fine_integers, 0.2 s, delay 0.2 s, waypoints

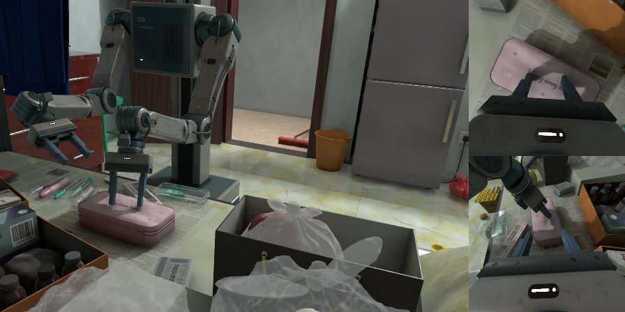R 738 117 161, 12 86 -50, 99 -14 0, 60. L 752 290 77, 40 16 -90, 36 -93 0, 59. Camera 1454 856 522, -88 -35 -34, -39 92 5
73758,11730,16107,-17148,-14837,-9890,5950,75222,28985,7718,-29367,-5537,-6629,5924

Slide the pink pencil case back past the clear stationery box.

73881,11867,15975,-17153,-14841,-9883,5950,75614,38140,6951,-29402,-5376,-6492,5961
